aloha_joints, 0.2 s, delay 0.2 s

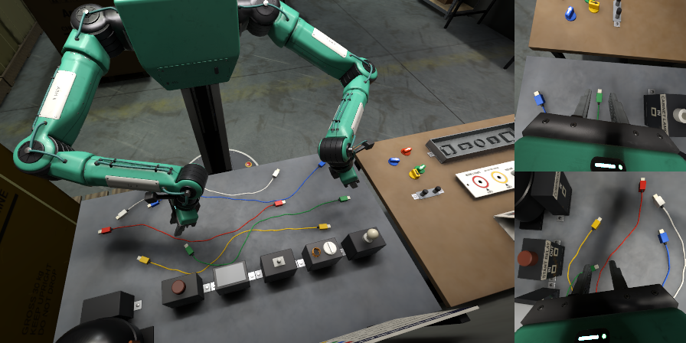R joints 69 25 -88 96 55 -108 -34, 577 -151 128, 12 -45 -89, -97 -24 -1, 34. L joints 44 55 -55 103 37 -107 -60, 558 451 131, 6 52 -85, 99 -12 0, 34. Torso joints 727. Base. Camera 921 24 831, -56 14 -82, 25 97 -1
[0.764, 0.957, -0.968, 1.800, 0.653, -1.866, -1.054, 0.31, 1.206, 0.440, -1.544, 1.682, 0.958, -1.882, -0.585, 0.31, 0.727, 0.000, 0.000, 0.000]

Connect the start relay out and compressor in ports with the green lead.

[0.755, 0.943, -0.974, 1.774, 0.642, -1.859, -1.039, 0.31, 1.299, 0.389, -1.660, 1.539, 1.166, -1.809, -0.323, 0.31, 0.727, 0.000, 0.000, 0.000]
